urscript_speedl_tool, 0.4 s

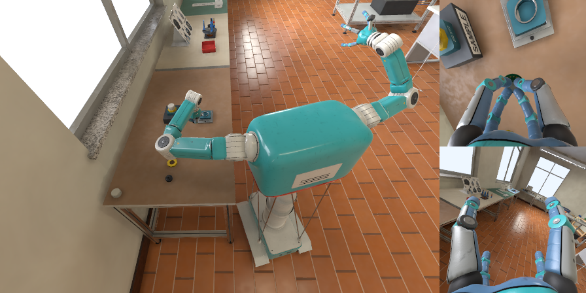R 624 458 1064, -24 7 97, 90 39 20, 126, tips 0 -73 123, 72 0 123, 0 72 123, -72 0 123. L -210 847 896, -17 95 28, 91 4 42, 9, tips 0 12 123, 12 0 123, 0 -10 122, -11 0 122. Base. Camera 957, -5 78 62, 100 6 0

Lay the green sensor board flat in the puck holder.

speedl(in_tool([0.000, 0.000, 0.001, 0.00, 0.00, 0.00]), a=5) # right
rq_move(0) # right
set_thumb([0.000, 0.000, 0.000]) # right
set_index([0.000, 0.000, 0.000]) # right
set_middle([0.000, 0.000, 0.000]) # right
set_ring([0.000, 0.000, 0.000]) # right
speedl(in_tool([0.156, 0.177, 0.073, -0.16, -0.41, 0.74]), a=5) # left
rq_move(255) # left
set_thumb([0.000, 0.000, 0.000]) # left
set_index([0.000, 0.000, 0.000]) # left
set_middle([0.000, 0.000, 0.000]) # left
set_ring([0.000, 0.003, 0.000]) # left
set_base([0.000, 0.000, 0.000])
